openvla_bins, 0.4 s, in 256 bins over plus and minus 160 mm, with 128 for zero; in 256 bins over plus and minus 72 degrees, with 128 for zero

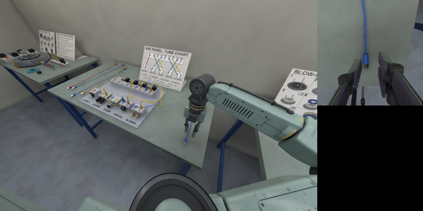R 158 124 525, 1 80 60, 88 28 -39, 26. Base. Camera 1354, 0 -72 -69

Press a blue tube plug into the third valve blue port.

124 138 135 128 127 127 56 128 128 128
